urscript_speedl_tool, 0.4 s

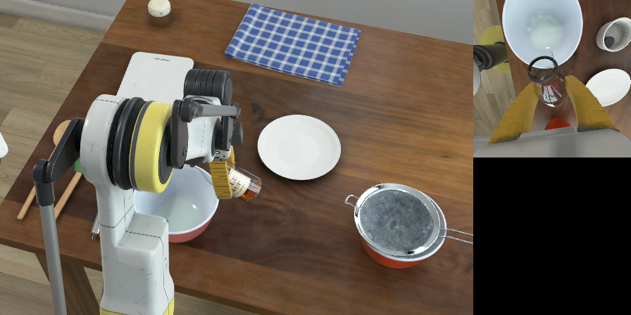R -30 1097 789, 10 99 -2, 7 1 100, 54. Camera 2026, -1 79 61, 100 1 0

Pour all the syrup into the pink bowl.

speedl(in_tool([0.014, 0.005, 0.007, -0.04, -0.14, -0.07]), a=5)
rq_move(154)
